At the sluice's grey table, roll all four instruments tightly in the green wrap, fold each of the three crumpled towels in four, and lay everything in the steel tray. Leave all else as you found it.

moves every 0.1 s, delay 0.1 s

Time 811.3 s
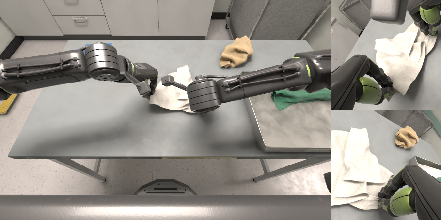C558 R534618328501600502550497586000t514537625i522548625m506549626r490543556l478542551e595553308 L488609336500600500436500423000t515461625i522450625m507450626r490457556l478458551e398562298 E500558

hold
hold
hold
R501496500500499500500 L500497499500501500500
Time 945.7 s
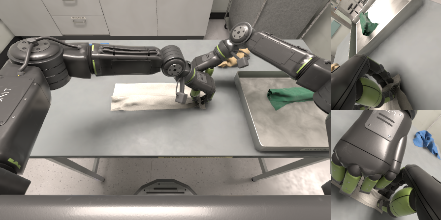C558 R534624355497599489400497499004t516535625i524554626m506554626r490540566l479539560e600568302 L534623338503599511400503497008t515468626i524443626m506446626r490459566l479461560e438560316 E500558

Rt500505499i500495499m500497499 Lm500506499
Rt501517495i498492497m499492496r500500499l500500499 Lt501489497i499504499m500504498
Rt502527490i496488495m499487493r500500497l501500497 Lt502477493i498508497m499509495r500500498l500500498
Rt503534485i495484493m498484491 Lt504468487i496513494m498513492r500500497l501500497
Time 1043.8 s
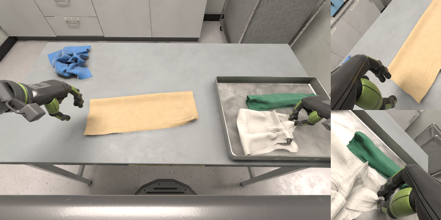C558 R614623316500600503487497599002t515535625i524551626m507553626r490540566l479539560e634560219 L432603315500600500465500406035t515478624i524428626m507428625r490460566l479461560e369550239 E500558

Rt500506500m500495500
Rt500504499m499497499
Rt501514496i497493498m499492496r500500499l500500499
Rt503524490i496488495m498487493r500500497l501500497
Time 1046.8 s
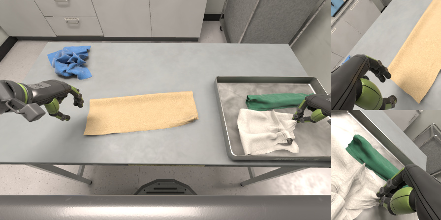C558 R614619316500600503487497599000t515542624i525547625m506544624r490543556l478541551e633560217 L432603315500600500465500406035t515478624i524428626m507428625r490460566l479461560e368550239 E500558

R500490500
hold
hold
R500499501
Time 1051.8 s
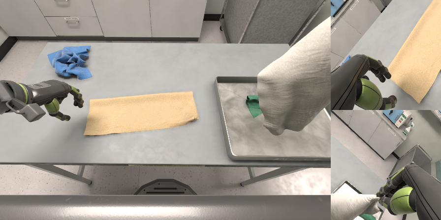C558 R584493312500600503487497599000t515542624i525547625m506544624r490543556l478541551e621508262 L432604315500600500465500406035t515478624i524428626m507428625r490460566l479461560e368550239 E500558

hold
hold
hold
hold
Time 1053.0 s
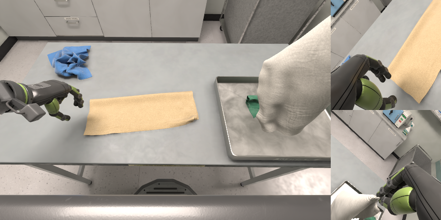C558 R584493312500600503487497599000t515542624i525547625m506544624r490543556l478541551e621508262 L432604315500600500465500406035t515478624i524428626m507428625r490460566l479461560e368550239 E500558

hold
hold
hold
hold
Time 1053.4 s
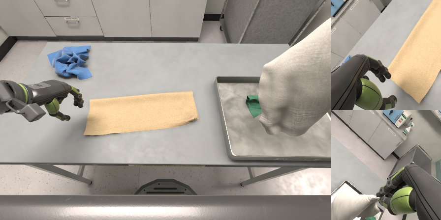C558 R584493312500600503487497599000t515542624i525547625m506544624r490543556l478541551e621508262 L432604315500600500465500406035t515478624i524428626m507428625r490460566l479461560e368550239 E500558

hold
hold
hold
hold
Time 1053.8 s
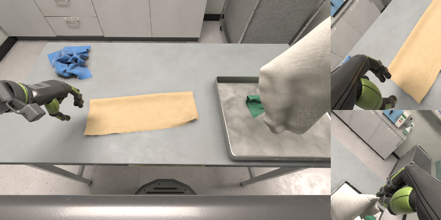C558 R584493312500600503487497599000t515542624i525547625m506544624r490543556l478541551e621508262 L432604315500600500465500406035t515478624i524428626m507428625r490460566l479461560e368550239 E500558

hold
hold
hold
hold
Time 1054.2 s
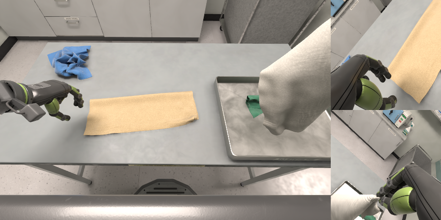C558 R584493312500600503487497599000t515542624i525547625m506544624r490543556l478541551e621508262 L432604315500600500465500406035t515478624i524428626m507428625r490460566l479461560e368550239 E500558

hold
hold
hold
hold
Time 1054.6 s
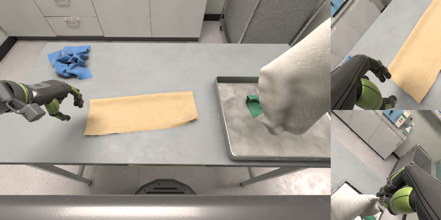C558 R584493312500600503487497599000t515542624i525547625m506544624r490543556l478541551e621508262 L432604315500600500465500406035t515478624i524428626m507428625r490460566l479461560e368550239 E500558

hold
hold
hold
R499499505
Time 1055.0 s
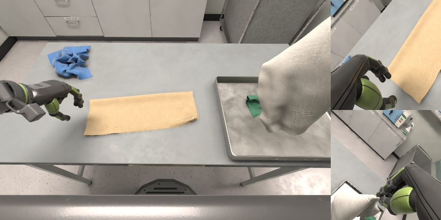C558 R584493312500600503487497599000t515542624i525547625m506544624r490543556l478541551e621508262 L432604315500600500465500406035t515478624i524428626m507428625r490460566l479461560e368550239 E500558

R496499510
R491499519
R488498528
R485498536
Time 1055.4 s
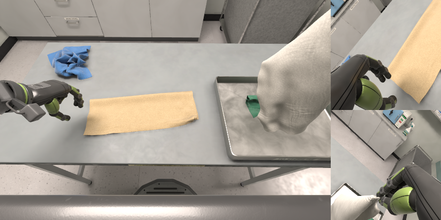C558 R582492319500600502487498599000t515542624i525547625m506544624r490543556l478541551e619507264 L432603315500600500465500406035t515478624i524428626m507428625r490460566l479461560e368550239 E500558

R483498539
R482498541e480489519
R483499541
R484500541
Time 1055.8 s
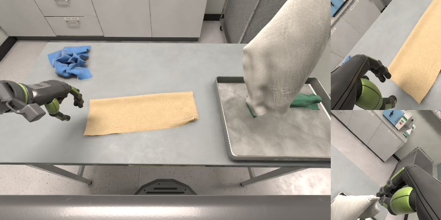C558 R575492333500600502487498599000t515542624i525547625m506544624r490543556l478541551e611502273 L432604315500600500465500406035t515478624i524428626m507428625r490460566l479461560e369550239 E500558

R486503540
R489506539
R491508538
R492510537
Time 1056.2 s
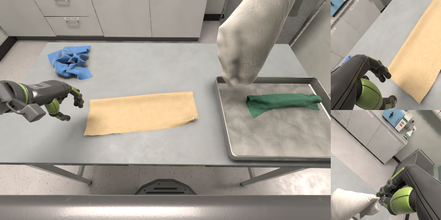C558 R568494353500600502487498599000t515542624i525547625m506544624r490543556l478541551e601500282 L432604314500600500465500406035t515478624i524428626m507428625r490460566l479461560e369550239 E500558

R493510536e479500516
R493511536
R493510534
R494510531
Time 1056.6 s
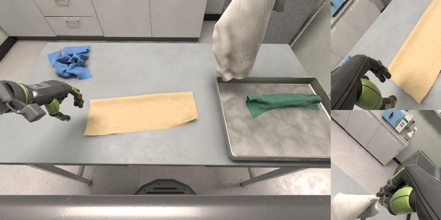C558 R565499370500600502487498599000t515542624i525547625m506544624r490543556l478541551e591500290 L432604314500600500465500406035t515478624i524428626m507428625r490460566l479461560e369550239 E500558

R495508526
R498505518
R499502511
hold
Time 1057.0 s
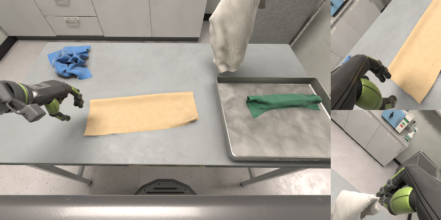C558 R563503380500600502487498599000t515542624i525547625m506544624r490543556l478541551e580501297 L432604314500600500465500406035t515478624i524428626m507428625r490460566l479461560e369550238 E500558

hold
hold
hold
R501499499
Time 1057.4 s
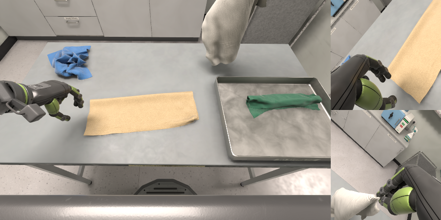C558 R563503381500600503487497599000t515542624i525547625m506544624r490543556l478541551e578501298 L432604314500600500465500406035t515478624i524428626m507428625r490460566l479461560e369550238 E500558

hold
hold
hold
hold
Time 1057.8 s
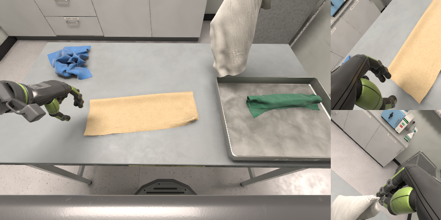C558 R562503381500600503487497599000t515542624i525547625m506544624r490543556l478541551e577501298 L432604314500600500465500406035t515478624i524428626m507428625r490460566l479461560e369550238 E500558

hold
hold
hold
hold
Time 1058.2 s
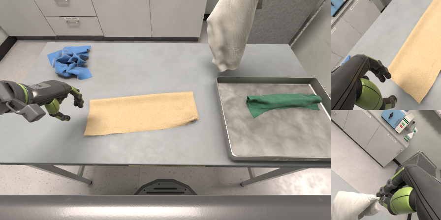C558 R562503381500600503487497599000t515542624i525547625m506544624r490543556l478541551e577501298 L432604314500600500465500406035t515478624i524428626m507428625r490460566l479461560e369550238 E500558

hold
hold
hold
hold
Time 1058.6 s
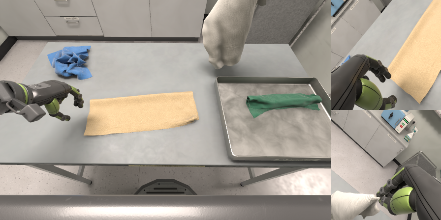C558 R562503381500600503487497599000t515542624i525547625m506544624r490543556l478541551e577501298 L432604314500600500465500406035t515478624i524428626m507428625r490460566l479461560e369550238 E500558

hold
hold
hold
hold
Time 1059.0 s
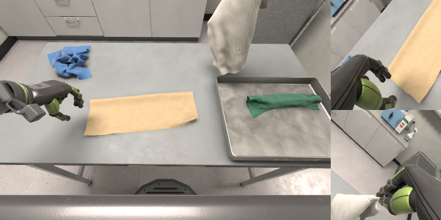C558 R562503381500600503487497599000t515542624i525547625m506544624r490543556l478541551e577501298 L432604314500600500465500406035t515478624i524428626m507428625r490460566l479461560e369550238 E500558

hold
hold
hold
hold
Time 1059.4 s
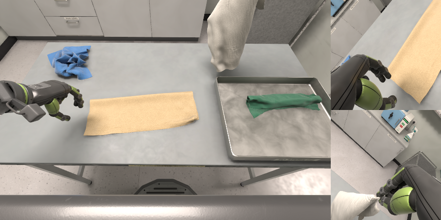C558 R562503381500600503487497599000t515542624i525547625m506544624r490543556l478541551e577501298 L432604314500600500465500406035t515478624i524428626m507428625r490460566l479461560e369550238 E500558

hold
hold
hold
hold
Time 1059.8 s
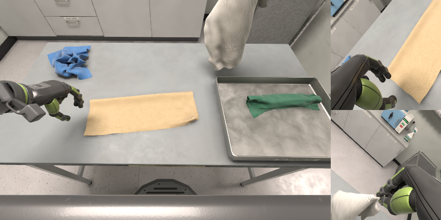C558 R562503381500600503487497599000t515542624i525547625m506544624r490543556l478541551e577501298 L432604314500600500465500406035t515478624i524428626m507428625r490460566l479461560e369550238 E500558

hold
hold
hold
hold
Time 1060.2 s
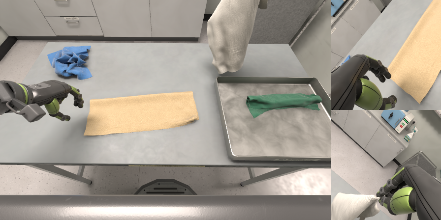C558 R562503381500600503487497599000t515542624i525547625m506544624r490543556l478541551e577501298 L432604314500600500465500406035t515478624i524428626m507428625r490460566l479461560e369550238 E500558

hold
hold
hold
hold
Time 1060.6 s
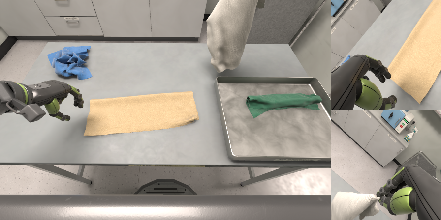C558 R562503381500600503487497599000t515542624i525547625m506544624r490543556l478541551e577501298 L432604314500600500465500406035t515478624i524428626m507428625r490460566l479461560e369550238 E500558

hold
hold
hold
hold
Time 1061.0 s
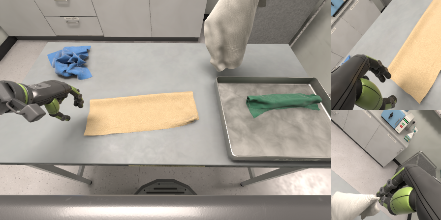C558 R562503381500600503487497599000t515542624i525547625m506544624r490543556l478541551e577501298 L432604314500600500465500406035t515478624i524428626m507428625r490460566l479461560e369550238 E500558

hold
R501500501502499500500
R501502504504498500500
R501504509507497499500
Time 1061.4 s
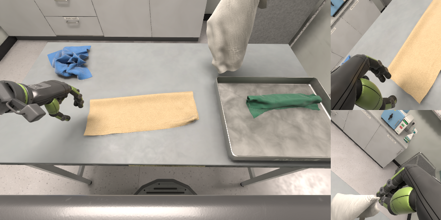C558 R562503382500600505486496599000t515542624i525547625m506544624r490543556l478541551e578501298 L432604314500600500465500406035t515478624i524428626m507428625r490460566l479461560e369550238 E500558

R501506514509495499500
R500508518512493499500
R499509520514492498500
R498511519514493498500e520515500
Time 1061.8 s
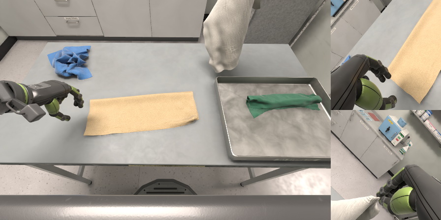C558 R562507390501598519477481595000t515542624i525547625m506544624r490543556l478541551e585506298 L432604314500600500465500406035t515478624i524428626m507428625r490460566l479461560e369550238 E500558

R495512517512494499500
R489514514510495499500
R483516511507496499500
R476519507504498500500
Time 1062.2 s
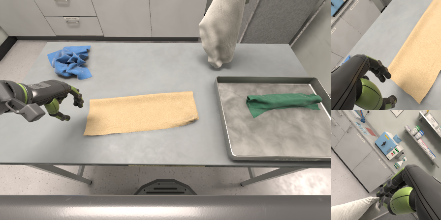C558 R558512398501594535468467589000t515542624i525547625m506544624r490543556l478541551e592512299 L432603314500600500465500406035t515478624i524428626m507428625r490460566l479461560e369550238 E500558

R472521504
R470522503501499500500
R469522503
R470523502e491504507
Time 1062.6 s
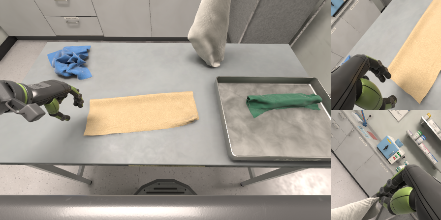C558 R545522400501593538466465587000t515542624i525547625m506544624r490543556l478541551e591517302 L432604314500600500465500406035t515478624i524428626m507428625r490460566l479461560e369550238 E500558

R471523501e491503506
R471524500
R471525500
R472525500
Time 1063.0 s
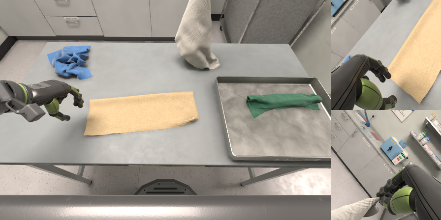C558 R532533401501593538466465587000t515542624i525547625m506544624r490543556l478541551e588519305 L432604314500600500465500406035t515478624i524428626m507428625r490460566l479461560e369550238 E500558

R472526499
R473526499
R473525499
R472526499e483506508
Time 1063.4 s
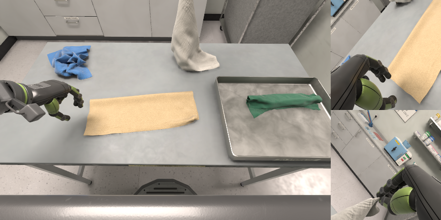C558 R519545401500593538466465587000t515542624i525547625m506544624r490543556l478541551e583523308 L432604314500600500465500406035t515478624i524428626m507428625r490460566l479461560e369550238 E500558

R472526499
R473525499499500500500
R473526499499499500500
R473527499499498499500
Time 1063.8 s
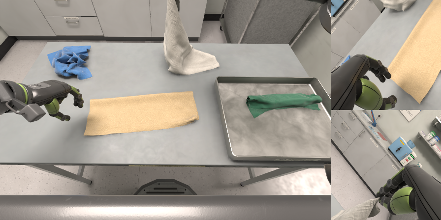C558 R507557401501593537466465587000t515542624i525547625m506544624r490543556l478541551e575526312 L432604314500600500465500406035t515478624i524428626m507428625r490460566l479461560e369550238 E500558

R474527498499496499500
R475527498498495499500
R475527498497494498500e477511505
R474527498497494498500
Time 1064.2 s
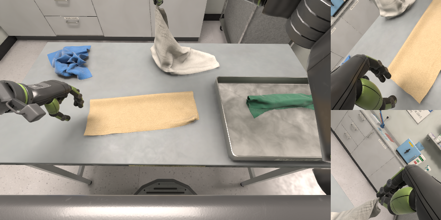C558 R495570401500594534460469586000t515542624i525547625m506544624r490543556l478541551e567532315 L432604314500600500465500406035t515478624i524428626m507428625r490460566l479461560e369550238 E500558

R475527497497494498500
R475527497497493498500
R475527497498493498500
R475528497498494499500
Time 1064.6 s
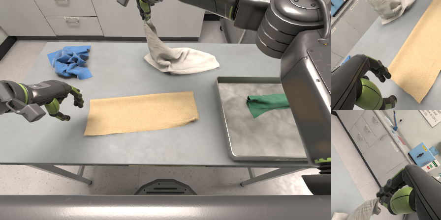C558 R483582400500596530450475583000t515543623i525547625m506544624r490543556l478541551e556538316 L432604314500600500465500406035t515478624i524428626m507428625r490460566l479461560e369550238 E500558

R475527497497495499500e470523499
R476526496498496499500e470522498
R477526495499497499500
R479525494
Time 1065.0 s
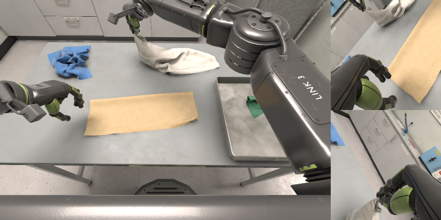C558 R472595398500597526444479580000t515543623i525547625m506544624r490543556l478541551e545548316 L432604314500600500465500406035t515478624i524428626m507428625r490460566l479461560e369550238 E500558

R479524493
R480524493500500500500
R481523493
R482520494
